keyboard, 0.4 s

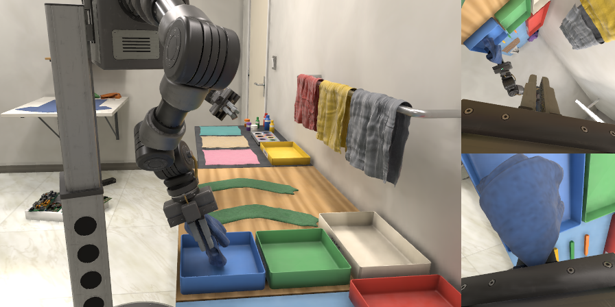R -52 439 784, 35 94 -5, 93 -34 15, 8. L 14 230 1298, 35 18 -92, 61 -79 7, 8. Base. Camera 537, 0 28 96, 100 -1 0

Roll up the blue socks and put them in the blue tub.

R> d6 f13 w1 x3
